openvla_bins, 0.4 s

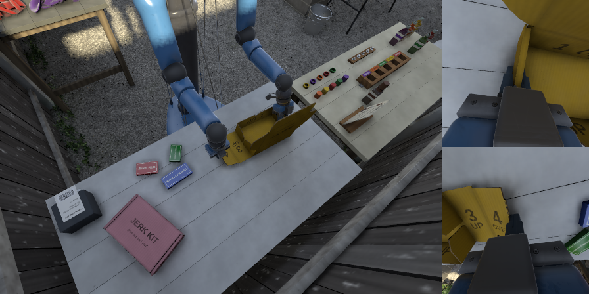R -13 36 933, 1 39 92, -86 48 -19, 0. L 321 -119 1054, 16 78 61, -85 42 -32, 13. Base. Camera 893, 8 -43 -90

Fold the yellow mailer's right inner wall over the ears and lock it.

150 104 99 119 166 116 143 128 128 128 133 136 124 23 128 128 128
